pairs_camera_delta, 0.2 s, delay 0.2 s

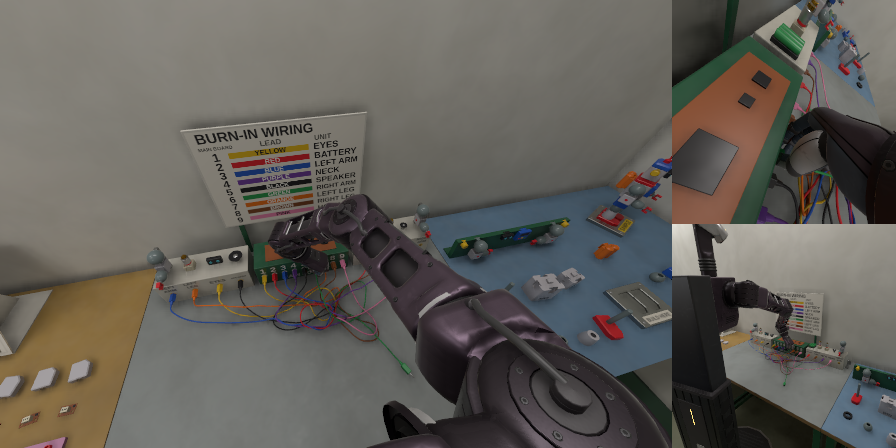R -67 143 778, -17 65 74, 98 6 17, 4, tips 11 32 104, 20 49 106, 3 50 105, -9 36 47, -18 35 43. Base. Head -28 46. Camera 713, 0 -69 -72

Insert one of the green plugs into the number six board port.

position x=+2 y=+1 z=-2 rotation rx=-0.1 ry=+0.0 rz=+0.0 grip=-4 thumb thumb_x=+7 thumb_y=+37 thumb_z=-24 index index_x=-4 index_y=-23 index_z=-11 middle middle_x=+1 middle_y=-18 middle_z=-10 ring ring_x=+0 ring_y=-1 ring_z=+0 little little_x=+1 little_y=-1 little_z=+1
